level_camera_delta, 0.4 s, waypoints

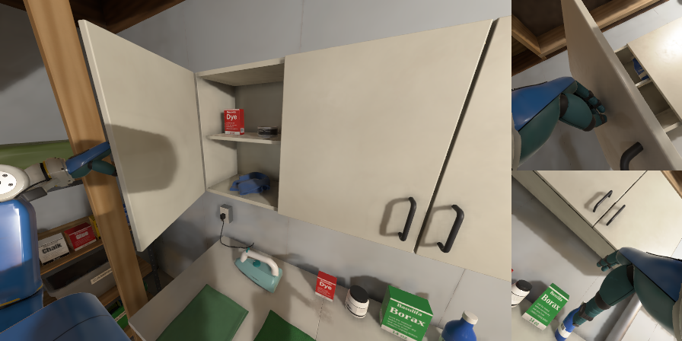R 413 495 170, 37 62 70, 29 -79 54, 96, tips 15 -12 123, 21 106 124, 4 106 125. L -314 132 449, 69 50 52, -23 83 -50, 3, tips 15 -38 124, 21 -55 125, 4 -56 125. Base. Head 31 18. Camera 1699, 0 30 95, 100 0 0

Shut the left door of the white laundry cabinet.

R499500500500500500500t500500500i500500500m500500500 L597501518500498500501t500500500i500500500m500501500 B500500500 E500501
